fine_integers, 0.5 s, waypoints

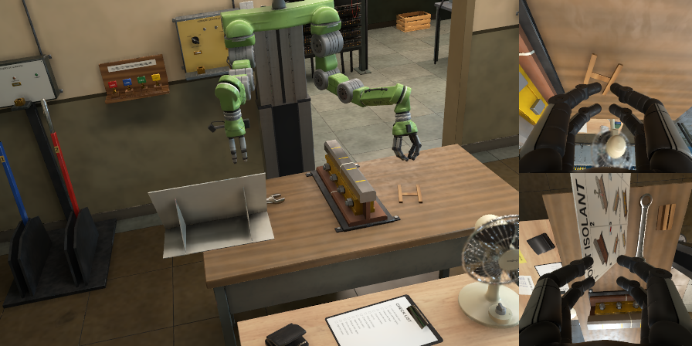R 690 -310 326, 0 0 -100, -100 3 0, 33, tips 18 -25 146, 18 25 147, -18 25 147, -18 -25 147. L 596 371 141, 34 0 -94, -1 100 0, 11, tips 18 14 147, 18 -14 147, -18 -14 146, -18 14 147. Base. Camera 2238 -388 1099, -87 8 -48, 16 98 -12
69032,-30952,32559,-21846,22543,68,3309,1821,-2456,14631,1842,2452,14670,-1842,2490,14664,-1842,-2505,14669,59610,37086,14120,-149,27919,33,1140,1816,1373,14657,1842,-1367,14651,-1842,-1361,14642,-1842,1365,14665,0,0,0

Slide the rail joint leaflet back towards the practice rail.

69526,-30933,32316,-21868,22558,104,3349,1822,-2472,14633,1842,2486,14679,-1842,2472,14671,-1842,-2472,14691,59980,37108,13881,-149,27943,31,1123,1818,1380,14657,1842,-1365,14668,-1842,-1408,14622,-1842,1349,14664,3659,215,63
